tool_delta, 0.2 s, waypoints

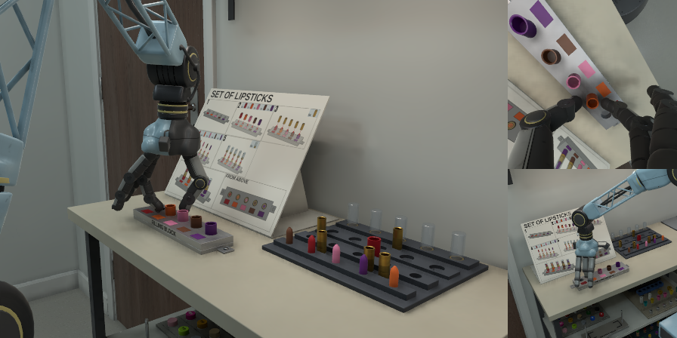R -172 280 987, -6 100 0, -100 -5 5, 31, tips 0 -30 176, 30 101 173, 0 25 178, -30 106 172. Camera 327, 0 21 98, 100 0 0

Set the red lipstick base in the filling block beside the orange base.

R500500500500500500498t500502500i500518489m500501500r500509494
